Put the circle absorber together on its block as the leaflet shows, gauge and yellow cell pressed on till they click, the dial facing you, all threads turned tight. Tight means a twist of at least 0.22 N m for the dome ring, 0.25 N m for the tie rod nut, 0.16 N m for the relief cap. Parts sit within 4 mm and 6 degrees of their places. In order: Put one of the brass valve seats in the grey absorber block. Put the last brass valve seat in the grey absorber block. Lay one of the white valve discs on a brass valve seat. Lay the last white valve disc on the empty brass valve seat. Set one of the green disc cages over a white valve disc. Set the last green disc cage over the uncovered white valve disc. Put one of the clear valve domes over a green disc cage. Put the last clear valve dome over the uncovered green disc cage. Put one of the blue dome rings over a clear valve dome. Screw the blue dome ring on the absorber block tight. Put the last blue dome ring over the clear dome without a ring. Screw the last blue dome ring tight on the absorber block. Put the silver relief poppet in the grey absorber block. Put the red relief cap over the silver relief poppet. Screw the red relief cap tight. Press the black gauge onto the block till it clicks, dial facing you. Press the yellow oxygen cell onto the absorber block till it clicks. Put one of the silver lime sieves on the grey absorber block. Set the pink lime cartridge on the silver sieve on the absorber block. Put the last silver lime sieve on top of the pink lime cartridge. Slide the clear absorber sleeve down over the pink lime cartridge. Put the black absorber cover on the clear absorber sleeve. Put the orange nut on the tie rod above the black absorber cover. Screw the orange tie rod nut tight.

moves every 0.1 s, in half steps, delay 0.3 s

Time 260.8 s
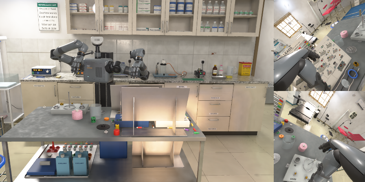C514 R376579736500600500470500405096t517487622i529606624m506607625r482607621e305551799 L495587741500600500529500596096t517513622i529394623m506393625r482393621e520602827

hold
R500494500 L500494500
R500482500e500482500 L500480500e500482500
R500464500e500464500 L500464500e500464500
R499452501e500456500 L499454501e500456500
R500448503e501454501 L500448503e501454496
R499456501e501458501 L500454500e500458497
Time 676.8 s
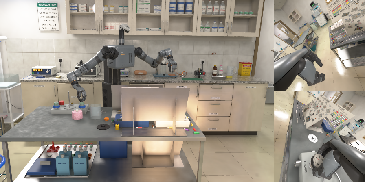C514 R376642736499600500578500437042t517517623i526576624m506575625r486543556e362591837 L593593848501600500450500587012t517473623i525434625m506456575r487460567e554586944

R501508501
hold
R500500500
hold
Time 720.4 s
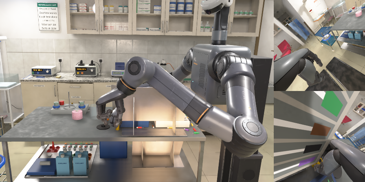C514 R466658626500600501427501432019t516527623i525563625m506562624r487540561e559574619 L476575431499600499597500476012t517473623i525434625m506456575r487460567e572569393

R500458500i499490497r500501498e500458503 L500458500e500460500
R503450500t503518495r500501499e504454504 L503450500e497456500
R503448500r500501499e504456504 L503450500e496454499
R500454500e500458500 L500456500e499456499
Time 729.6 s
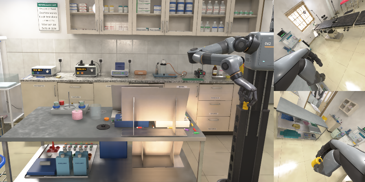C514 R645587540499600500574501433019t517527623i525563625m506562624r486543556e598535639 L787558515501600499536500593012t517473623i525434625m506456575r487460567e837551607

B430499533
B429499533
B430498534
R500498503 B432498533
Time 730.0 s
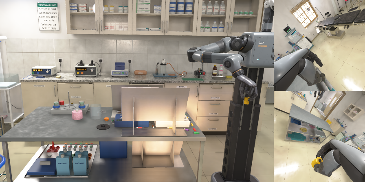C514 R657587564499600500580501440019t517527623i525563625m506562624r486543556e600535658 L800558552501600499527500596012t517473623i525434625m506456575r487460567e841551648

B433499531
B436499529
B441499529
B445499527
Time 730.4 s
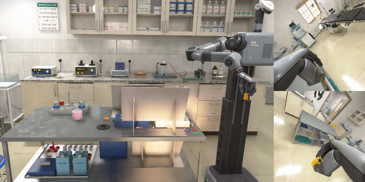C514 R667586589499600499586501449019t517527623i525563625m506562624r486543556e601535676 L811558591501600499517500599012t517473623i525434625m506456575r487460567e842551690

B448499524
B454499522
R499500499 B460499519
L499500496 B467499515
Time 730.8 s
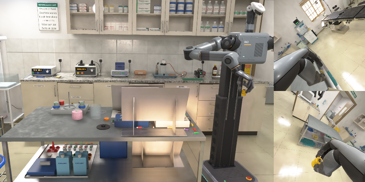C514 R673587609499600499590501456019t517527623i525563625m506562624r486543556e600535691 L816558623501600499509500600012t517473623i525434625m506456575r487460567e839551725

R499502496 B474500511
B481500508
B487500506
hold
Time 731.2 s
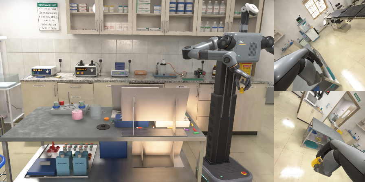C514 R676586623499600499592501461019t517527623i525563625m506562624r486543556e599535700 L818557644502600499504501600012t517473623i525434625m506456575r487460567e836551746

hold
hold
hold
hold
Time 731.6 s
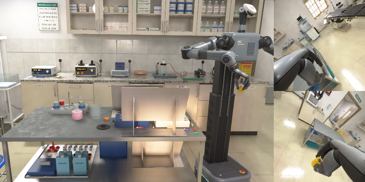C514 R676586625499600499592501461019t517527623i525563625m506562624r486543556e599534702 L818557647502600499503501600012t517473623i525434625m506456575r487460567e835551750

hold
hold
B498500502
B493500507
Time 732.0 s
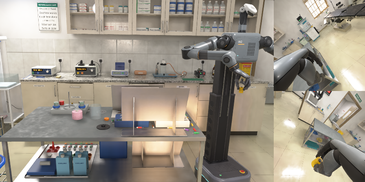C514 R676587625499600499592501462019t517527623i525563625m506562624r486543556e599534702 L819558647502600500503500600012t517473623i525434625m506456575r487460567e835551750

B487500514
B482500520
B477499525
R501496507 L500496508 B472499531
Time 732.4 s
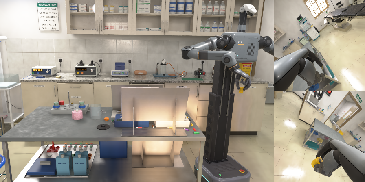C514 R678587626499600500593501463019t517527623i525563625m506562624r486543556e599534703 L820558651502600500501500600012t517473623i525434625m506456575r487460567e835551755

B466499535
L500500503 B462499538
B458498544
L499498504 B454498550
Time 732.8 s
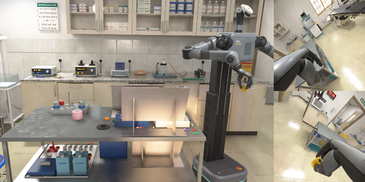C514 R687587636499600499596501472019t517527623i525563625m506562624r486543556e601535704 L825558674502600500492500600012t517473623i525434625m506456575r487460567e830551778

R500498503 B449497553
B445497556
B442497560
B438496563
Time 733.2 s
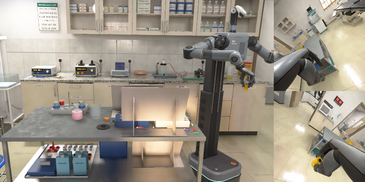C514 R698587652499600499599501487019t517527623i525563625m506562624r486543556e603535706 L830558710501600500477500597012t517473623i525434625m506456575r487460567e819551814

L496498501 B435496568
B434496569
B432495570
L497498500 B430495573
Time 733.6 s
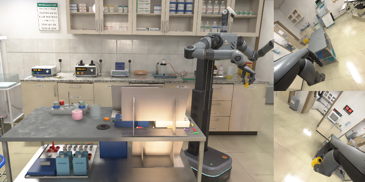C514 R710587676499600499600501507019t517527623i525563625m506562624r486543556e605535711 L827558760501600500458500591012t517473623i525434625m506456575r487460567e795551859

B429495574
R497500500 B428495574
B428494576
B427494576
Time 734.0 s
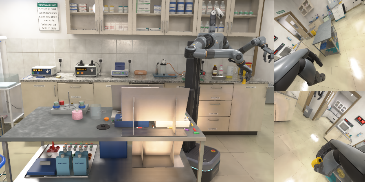C514 R716587702499600499597501526019t517527623i525563625m506562624r486543556e606535715 L814558807501600501441500581012t517473623i525434625m506456575r487460567e769551893

B428494574
B429495571
B430495571
B431495571
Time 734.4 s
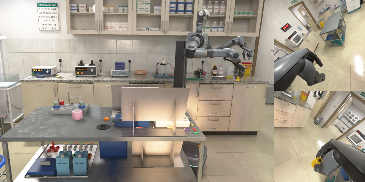C514 R715586738500600499586501551019t517527623i525563625m506562624r486543556e607535722 L782558866501600501422500562012t517473623i525434625m506456575r487460567e710551940

B433495570
B435495567
B438495564
B441496560
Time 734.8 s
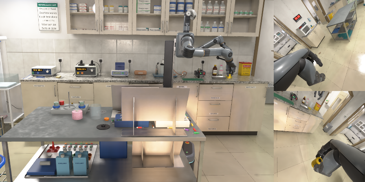C514 R708587767500600499573501569019t517527623i525563625m506562624r486543556e605535727 L745558906501600501410500544012t517473623i525434625m506456575r487460567e657551963

B444496555
L503500494 B449496551
Rt504520494i499487496m500493498 B453497547
R503502497 B457497541
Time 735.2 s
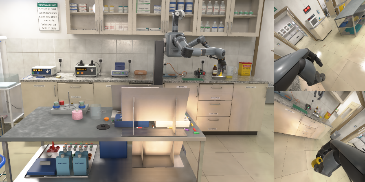C514 R696586791500600499558501582019t517527623i525563625m506562624r486543556e604535731 L705557934501600501403501525012t517473623i525434625m506456575r487460567e608551973

B460498537
B465498531
R501500499 L503500497 B471499525
R503500497 B476499520
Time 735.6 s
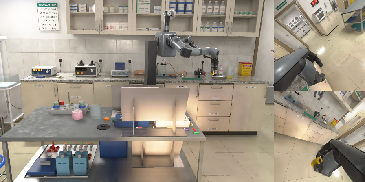C514 R684587807501600499545501589019t517527624i525563625m506562625r486543556e602535734 L672558950501600501401500510012t517473623i525434625m506456575r487460567e570551974

B480499515
R504502499 L507502499 B485499510
B491499505
B497500501
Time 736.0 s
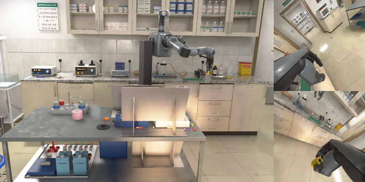C514 R676586814501600499538501593019t517527624i525563625m506562625r486543556e600535736 L653557956501600502400501502012t517473623i525434625m506456575r487460567e550551972

Rt502520494m500493497
hold
hold
hold
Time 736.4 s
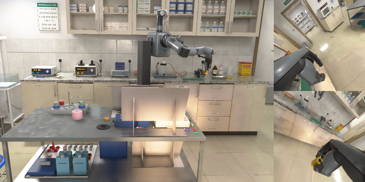C514 R674586814501600499537501593019t517527624i525563625m506562625r486543556e599534735 L650557956501600502400501502012t517473623i525434625m506456575r487460567e547551971

hold
hold
hold
hold
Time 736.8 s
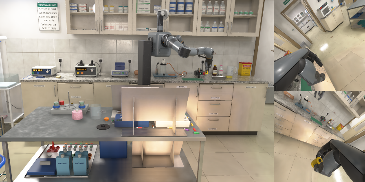C514 R675587814501600499537501593019t517527623i525563625m506562625r486543556e599534735 L650558956500600502400500501012t517473623i525434625m506456575r487460567e547551971

hold
hold
B496500496
B489500490
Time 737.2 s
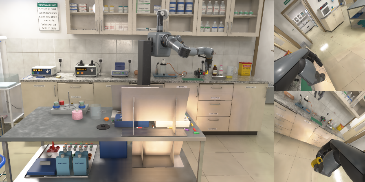C514 R675587815501600499537501593019t517527623i525563625m506562625r486543556e599534735 L650558956500600502400500501012t517473623i525434625m506456575r487460567e547551971

B480500480
L493496496 B472501470
R492496494 B464502461
B457502455
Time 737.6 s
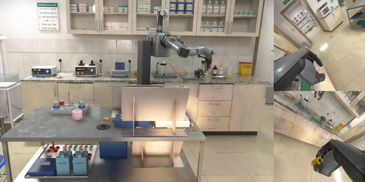C514 R672587813500600499537501593019t517527623i525563625m506562625r486543556e597534735 L649558955500600501400500502012t517473623i525434625m506456575r487460567e545551970

R493498496 L496496496 B450503451
B444504446
B440504442
B437505442
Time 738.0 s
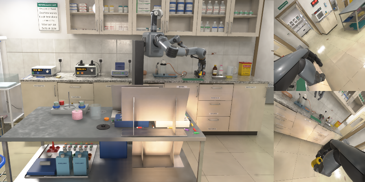C514 R647587792500600499549501587019t517527623i525563625m506562625r486543556e561534724 L641558936500600502401500514012t517473623i525434625m506456575r487460567e541551965

B433505439
R497498500 B431505439
B431505441
B431505440
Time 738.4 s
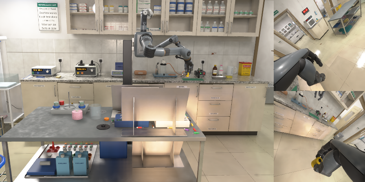C514 R607587769500600499564501577019t517527623i525563625m506562625r486543556e510534717 L628558911501600501405500532012t517473623i525434625m506456575r487460567e534551958

B432505442
B435505446
B439504450
B444504454
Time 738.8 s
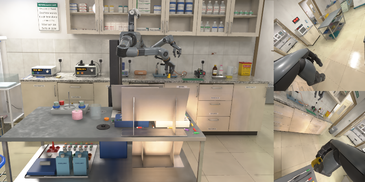C514 R566587754500600499576501565019t517527623i525563625m506562625r486543556e469534719 L610557891501600501412500547012t517473623i525434625m506456575r487460567e527551953

R506500503 B449503459
B455503464
B463502470
L504502501 B470502476
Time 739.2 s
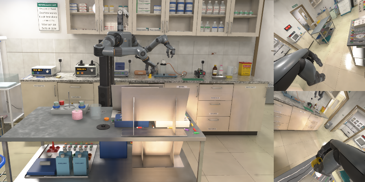C514 R520586747500600499586500551019t517527623i525563625m506562625r486543556e412534731 L588557874501600501422500562012t517473623i525434625m506456575r487460567e516551949

R507502499 B478502484
L506504500 B487501492
hold
R508502500
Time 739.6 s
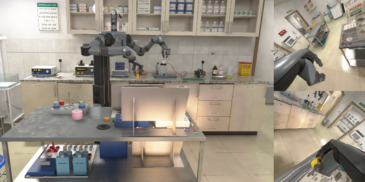C514 R498586746500600499590500543019t517527623i525563625m506562625r486543556e389534739 L576557867502600501427501569012t517473623i525434625m506456575r487460567e511551948

hold
hold
hold
hold
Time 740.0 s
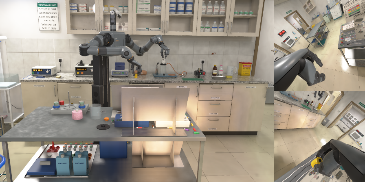C514 R498587747500600499590501544019t517527623i525563625m506562625r486543556e389535740 L576558868501600501427500568012t517473623i525434625m506456575r487460567e509551949

hold
Rt502519494
hold
hold
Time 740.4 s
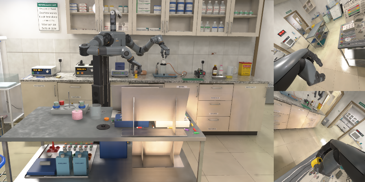C514 R497586747500600499590501543019t517527623i525563625m506562625r486543556e388534740 L575557867501600501427500569012t517473623i525434625m506456575r487460567e510551948

R492472483
R482444464500502500500
R468430453500504500500
R454426447500504500500
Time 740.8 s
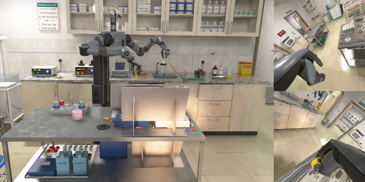C514 R497584745500600499590501543019t516527623i525563625m506562625r486543556e387533740 L576558867501600501427500569012t517473623i525434625m506456575r487460567e510551948

R438430445501504501500
R427440451501504501500
R417452455501504501500
R407462459
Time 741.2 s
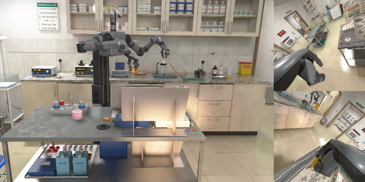C514 R487569734500600499591500541019t516527623i525563625m506562625r486543556e380528742 L575558867501600501427500569012t517473623i525434625m506456575r487460567e510551948

R400474463500504503500
R397484469500504503500
R394492475501504501500
R394500477
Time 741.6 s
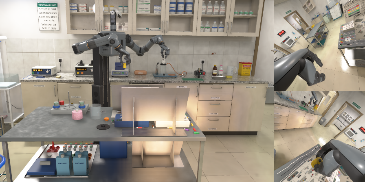C514 R468560725501600499593500538019t516527623i525563625m506562625r486543556e369534752 L575558867501600501427500569012t517473623i525434625m506456575r487460567e510551948

R393508482501502504500
R391516486501504504500
R394522489501504501500
R394528492501504501500e470506558
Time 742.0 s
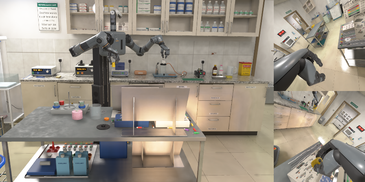C514 R444559720500600500593500536019t516527623i525563625m506562625r486543556e361540764 L575558867501600501427500569012t517473623i525434625m506456575r487460567e510551948

R394534494
R397538497501502501500
R401544502501504501500
R402548503
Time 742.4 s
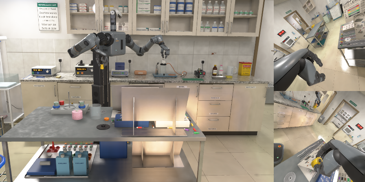C514 R424564718500600500594500533019t516527623i525563625m506562625r486543556e355542774 L575558867501600501427500569012t517473623i525434625m506456575r487460567e510551948

R405552506500504503500
R408556509
R412562513501504501500
R416566514
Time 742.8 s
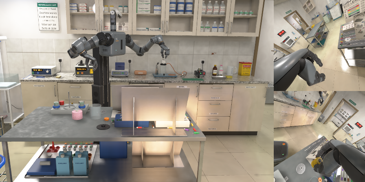C514 R402574718500600501595499531019t516527623i525563625m506562625r486543556e351544786 L575558867501600501427500569012t517473623i525434625m506456575r487460567e510551948

R419572517501502501500
R426574519501504501500
R432578522e501506527
R437580525499502501500e503506523
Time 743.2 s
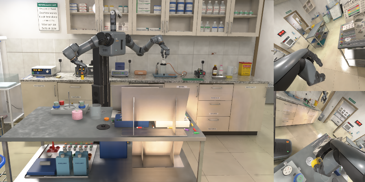C514 R381590722500600502596499529019t516527623i525563625m506562625r486543556e350547798 L575558867501600501427500569012t517473623i525434625m506456575r487460567e510551948

R442584526499504501500
R447588529
R454592531500504500500
R461592532
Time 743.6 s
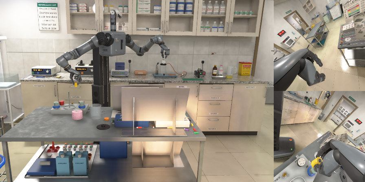C514 R366608727500600502597499526019t516527623i525563625m506562625r486543556e351549803 L575558867501600501427500569012t517473623i525434625m506456575r487460567e510551948

R468594534500504503500
R476588532
R484570527
R491548520
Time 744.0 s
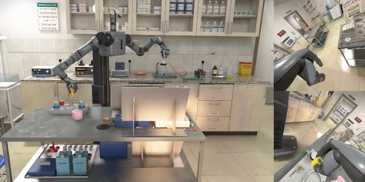C514 R357629734500600502597499523019t516527623i525563625m506562625r486543556e355554804 L575558867501600501427500569012t517473623i525434625m506456575r487460567e510551948

R496522510
R500506503500502500500
hold
hold
